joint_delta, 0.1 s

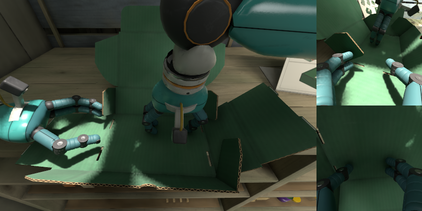R joints 63 32 -69 112 49 -91 0, 383 -32 801, 21 2 -98, 5 100 4, 65, tips 0 -42 146, 12 40 147, -12 40 146. L joints 6 30 -4 104 95 -68 16, 375 139 824, 22 -91 -34, -97 -24 0, 66, tips 0 42 145, 12 -41 146, -12 -41 147. Torso joints 480. Base. Head 0 42. Camera 190 0 1041, 74 0 -67, 0 -100 0

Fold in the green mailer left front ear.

R494499492491490511497505t500499500i500509501m500500500 L473532553470556469448499t500500500i500500500m500501499 T499 B500500500
